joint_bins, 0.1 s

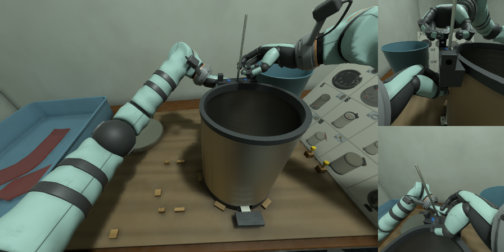R joints 106 60 -61 90 124 -45 70, 607 7 1093, -24 83 -50, 96 27 0, 10, tips 14 23 91, 15 56 92, 5 37 62. L joints 94 30 -28 51 142 -111 34, 610 11 988, -61 -38 -69, -53 85 0, 0, tips 13 -35 105, 20 -45 106, 5 -46 105. Torso joints 123. Base. Camera 242 24 1233, 72 24 -65, 25 -96 -8

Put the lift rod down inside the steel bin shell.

124 130 132 128 131 129 123 33 128 128 128 128 128 128 128 128 128 123 127 128 130 125 131 125 0 128 128 128 128 128 128 128 128 128 128 128 128 128
